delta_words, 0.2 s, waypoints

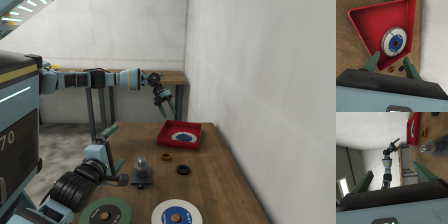R -147 343 567, 26 0 97, 12 99 -3, 110. L 20 438 1077, 45 82 -36, 64 -57 -51, 66. Camera 572, 1 37 93, 100 -3 0

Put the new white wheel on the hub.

R left 5 up 11 near 3 tipaway 5 ccw 1 L right 0
